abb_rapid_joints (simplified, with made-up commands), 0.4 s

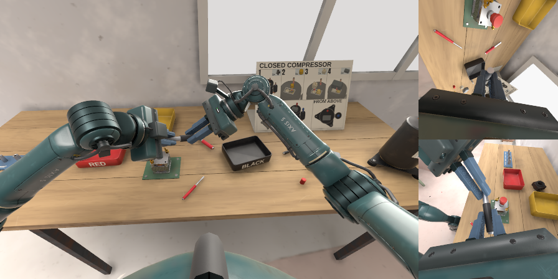R joints 54 14 -41 85 -93 82 -62, 489 49 198, -11 79 -60, 93 29 21, 17. L joints 46 41 -44 131 -136 83 -22, 465 103 208, 62 -37 -69, 78 17 61, 12. Torso joints 390. Base. Head 0 42. Camera 113 0 524, 74 0 -67, 0 -100 0
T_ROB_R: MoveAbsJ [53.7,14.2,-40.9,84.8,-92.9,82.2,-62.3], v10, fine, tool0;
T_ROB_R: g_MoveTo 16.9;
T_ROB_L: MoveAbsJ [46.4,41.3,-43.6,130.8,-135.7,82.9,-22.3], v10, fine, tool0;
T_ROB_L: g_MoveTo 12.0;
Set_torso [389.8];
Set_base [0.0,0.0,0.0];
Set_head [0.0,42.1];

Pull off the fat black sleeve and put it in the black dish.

T_ROB_R: MoveAbsJ [53.7,14.2,-40.9,84.9,-92.9,82.2,-62.3], v200, fine, tool0;
T_ROB_R: g_MoveTo 0.8;
T_ROB_L: MoveAbsJ [46.4,41.2,-43.6,130.8,-135.8,82.9,-22.2], v200, fine, tool0;
T_ROB_L: g_MoveTo 0.0;
Set_base [17.8,64.4,0.0];
